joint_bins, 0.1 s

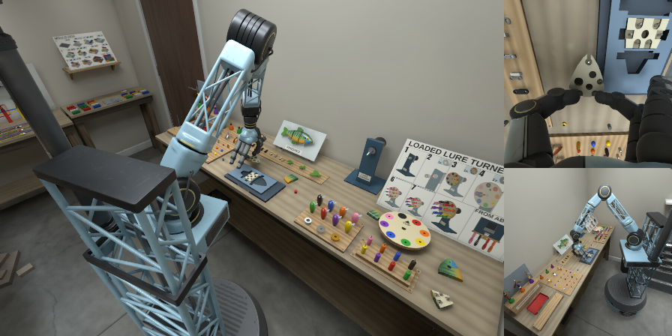R joints 29 39 38 114 -34 41 -127, 646 11 59, -4 2 -100, -92 39 4, 23, tips 0 -25 158, 30 112 168, 0 21 160, -30 107 170. Torso joints 525. Base. Camera -331 -458 773, 73 35 -59, 40 -92 -4

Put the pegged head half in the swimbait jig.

136 120 128 140 126 121 125 14 128 129 128 128 127 129 128 127 127 128 127 129 128 128 128 128
